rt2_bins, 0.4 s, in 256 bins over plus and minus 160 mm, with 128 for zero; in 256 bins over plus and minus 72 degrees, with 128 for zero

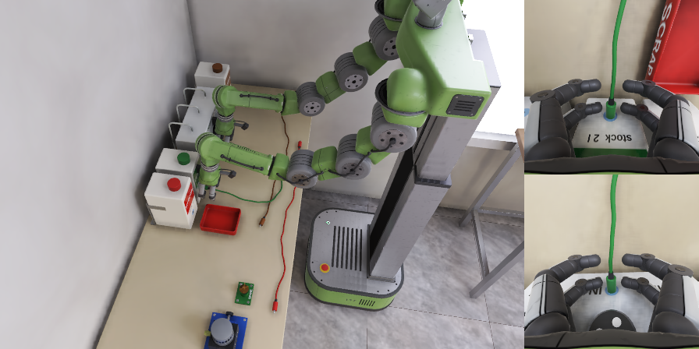R 629 -70 36, 9 0 -100, 1 100 0, 26, tips 18 -21 131, 18 21 130, -18 21 130, -18 -21 130. L 630 165 34, 10 -1 -99, 0 100 -1, 27, tips 19 21 130, 18 -21 131, -18 -21 131, -18 21 131. Base. Camera 292 981 1242, 11 -60 -79, -99 -17 -1

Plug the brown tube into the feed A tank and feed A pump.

0 115 125 148 128 124 126 203 128 128 128 128 128 128 128 128 128 128 128 128 117 128 144 127 124 130 204 128 128 128 128 128 128 128 128 128 128 128 128 128 128 128
